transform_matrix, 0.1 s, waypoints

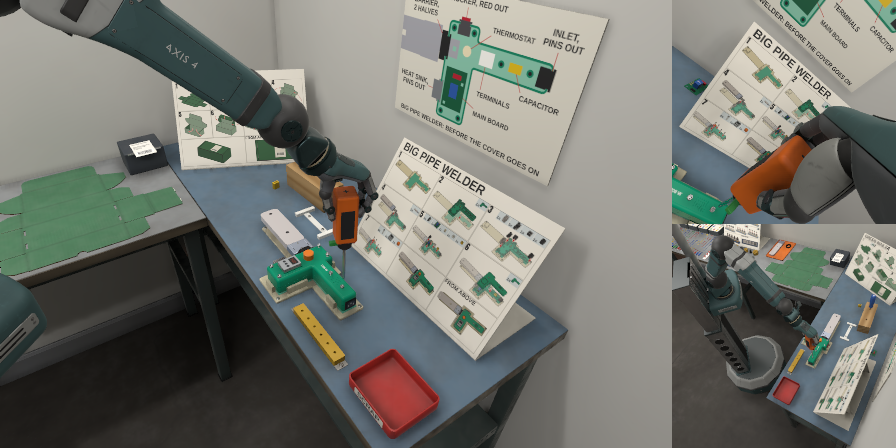R 460 -469 1055, 3 0 -100, 61 -79 2, 36, tips 15 20 124, 21 74 125, 3 70 125. Base. Camera -181 -584 1520, 78 16 -61, 21 -98 1
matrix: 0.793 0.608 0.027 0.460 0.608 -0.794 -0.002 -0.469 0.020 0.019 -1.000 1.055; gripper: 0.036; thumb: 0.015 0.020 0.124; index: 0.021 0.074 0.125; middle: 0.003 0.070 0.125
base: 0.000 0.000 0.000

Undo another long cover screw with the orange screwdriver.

matrix: 0.784 0.620 0.030 0.460 0.621 -0.784 0.000 -0.467 0.024 0.019 -1.000 1.040; gripper: 0.022; thumb: 0.018 0.055 0.112; index: 0.021 0.053 0.119; middle: 0.004 0.055 0.120
base: -0.001 0.000 0.000
